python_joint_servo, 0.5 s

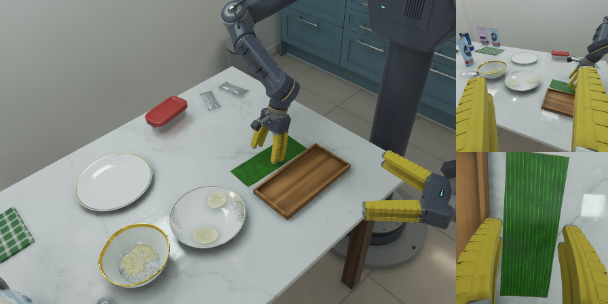R joints 68 29 -100 105 -159 88 59, 568 -99 41, 31 0 -95, 1 -100 0, 80. L joints 36 58 -32 84 -53 67 -92, 646 354 332, 39 -92 -7, -91 -40 13, 110. Camera 1169 663 986, -37 -62 -69, -80 59 -10
right.servo_j([1.193, 0.500, -1.739, 1.839, -2.774, 1.545, 1.033])
right.gripper.move(0.080)
left.servo_j([0.636, 1.015, -0.556, 1.459, -0.922, 1.168, -1.599])
left.gripper.move(0.110)

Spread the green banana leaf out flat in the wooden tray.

right.servo_j([1.148, 0.485, -1.754, 1.782, -2.789, 1.488, 1.046])
left.servo_j([0.637, 1.014, -0.556, 1.458, -0.922, 1.169, -1.600])
